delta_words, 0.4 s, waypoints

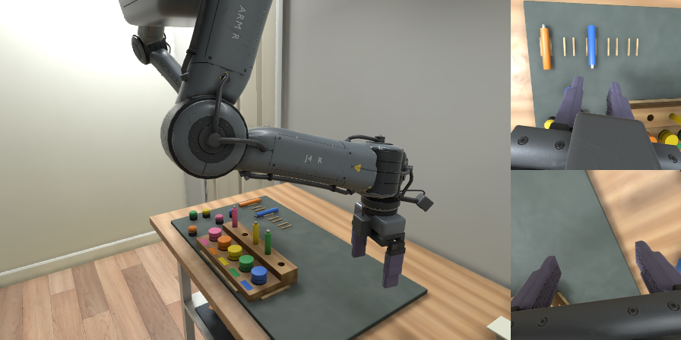R 233 402 581, 2 100 1, 29 0 -96, 94. L -33 356 1005, 38 92 9, 37 -7 -93, 33. Base. Camera 527, 0 32 95, 100 1 0

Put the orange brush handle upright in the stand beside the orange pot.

R right 0 L right 17 down 3 away 69 tipnear 9 ccw 5 tipleft 22 B500500500
